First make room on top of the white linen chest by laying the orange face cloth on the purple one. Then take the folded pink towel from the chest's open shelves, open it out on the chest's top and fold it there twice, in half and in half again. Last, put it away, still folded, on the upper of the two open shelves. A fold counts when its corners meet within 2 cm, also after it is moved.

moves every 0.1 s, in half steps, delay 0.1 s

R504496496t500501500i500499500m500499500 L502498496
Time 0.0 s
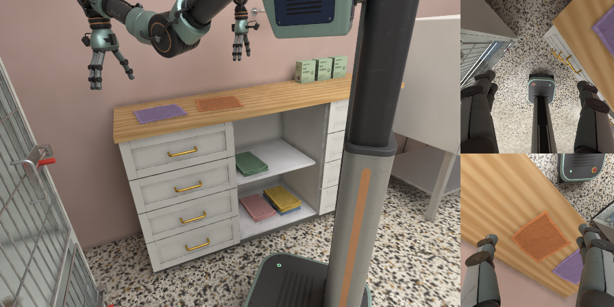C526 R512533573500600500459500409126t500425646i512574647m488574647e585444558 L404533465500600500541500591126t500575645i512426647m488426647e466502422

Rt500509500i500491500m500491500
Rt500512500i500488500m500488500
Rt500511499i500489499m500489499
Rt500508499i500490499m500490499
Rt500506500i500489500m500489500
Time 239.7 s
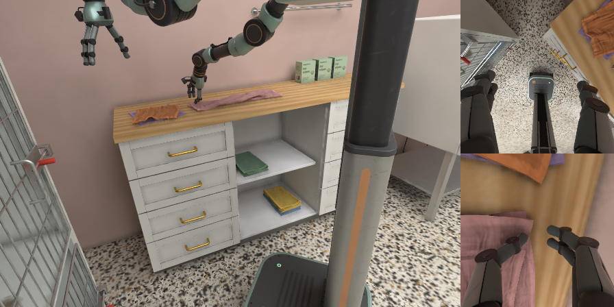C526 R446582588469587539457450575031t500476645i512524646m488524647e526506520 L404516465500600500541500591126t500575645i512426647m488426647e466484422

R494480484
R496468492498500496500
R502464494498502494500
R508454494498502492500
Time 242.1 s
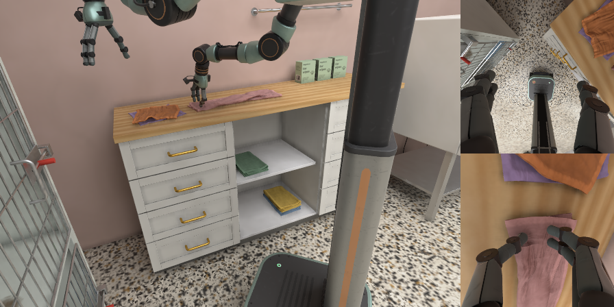C526 R456582565478594528452465581031t500476646i512524646m488524647e538518510 L404516465500600500541500591126t500575645i512426647m488426647e466484422

R474502507498514504500
R470496511498516504500t500500499
R470498515496516506500
R472498519496516506500
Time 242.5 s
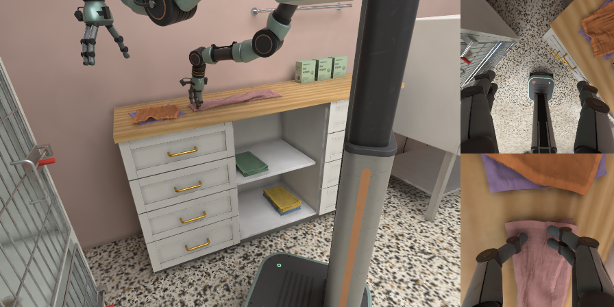C526 R449583568478594528463466586030t500476645i512524646m488524647e530513512 L404516465500600500541500591126t500575645i512426647m488426647e466484422

R476496521498514504500
R484486516498510504500
R492474508
R502466504
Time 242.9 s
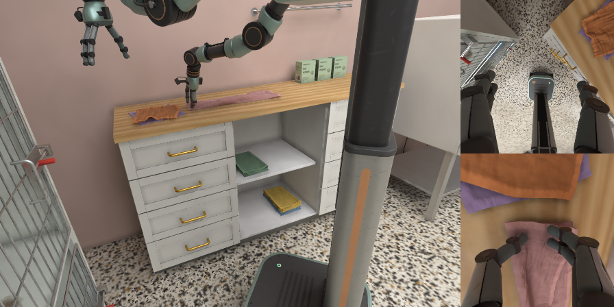C526 R445581572478594528471467590030t500476645i512524646m488524647e525508515 L404516465500600500541500591126t500575645i512426647m488426647e466484422

R506462502
R514456504
R526452511498500498500
R549450525496500494500
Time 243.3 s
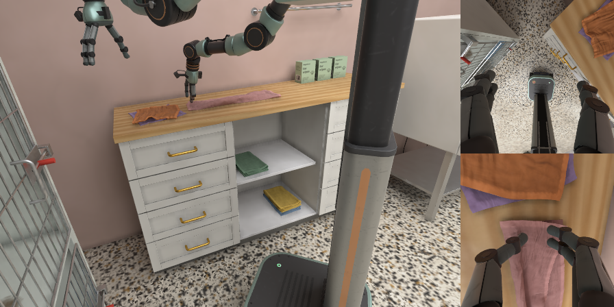C526 R448573573478594527471467590030t500476645i512524646m488524647e529510516 L404516465500600500541500591126t500575645i512426647m488426647e466484422

R571450538494498492500
R587458544494496490500
R591470546492494490500
R589480546492494490500
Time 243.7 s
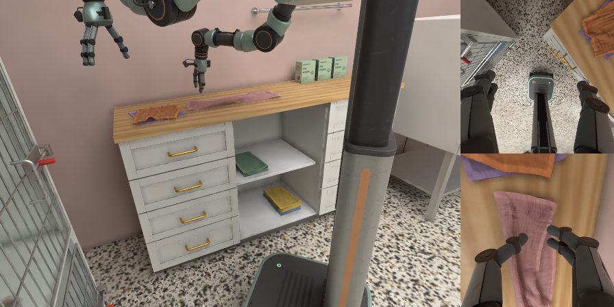C526 R465564583484596523466473590030t500476645i512524646m488524647e541511525 L404516465500600500541500591126t500575645i512426647m488426647e466484422

R579488540492496490500
R559492527494496492500
R536494515
R516496504500500498500
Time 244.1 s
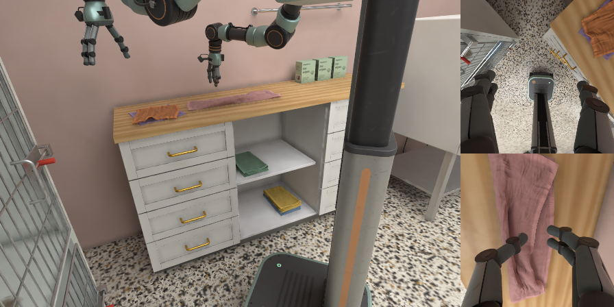C526 R477563589488598518462479590030t500476645i512524646m488524647e549509532 L404516465500600500541500591126t500575645i512426647m488426647e466484422

R506498500500500498500
hold
hold
R512500500498500500500
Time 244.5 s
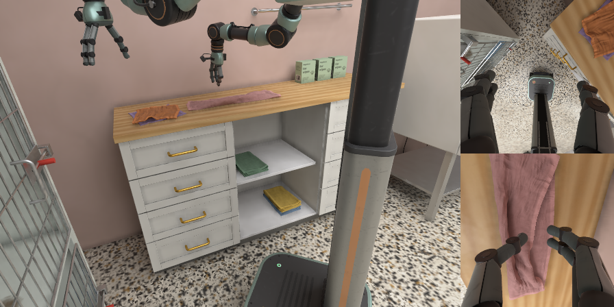C526 R478563590489598518462479590030t500476645i512524646m488524647e549509532 L404516465500600500541500591126t500575645i512426647m488426647e466484422

R526506505496502498500
R550514513490502496500
R570520522486502494500
R583524528484502492500
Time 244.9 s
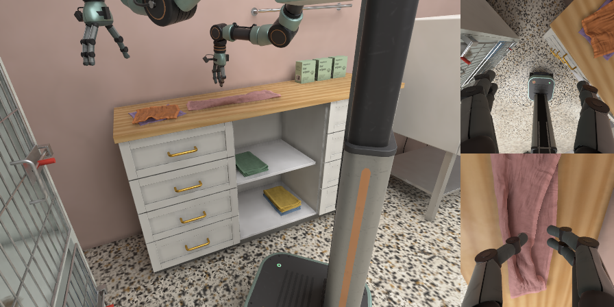C526 R485565592492599513462485591030t500476645i512524646m488524647e554507536 L404516465500600500541500591126t500575645i512426647m488426647e466484422

R591528530482502490500
R587528528484502490500
R575524524486504492500
R552514515490502496500
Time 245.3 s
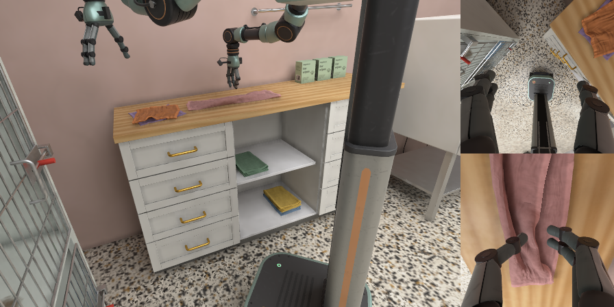C526 R504572599499600501463499593030t500476645i512524646m488524647e560503541 L404516465500600500541500591126t500575645i512426647m488426647e466484422

R532506509494500498500
R516502500498500498500
R506498498
hold
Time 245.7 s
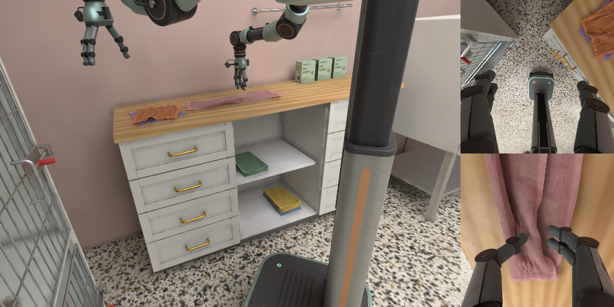C526 R510574601501600497464503593030t500476645i512524646m488524647e560502542 L404516465500600500541500591126t500575645i512426647m488426647e466484422

hold
R506504498
R510512498
R516520498502500500500
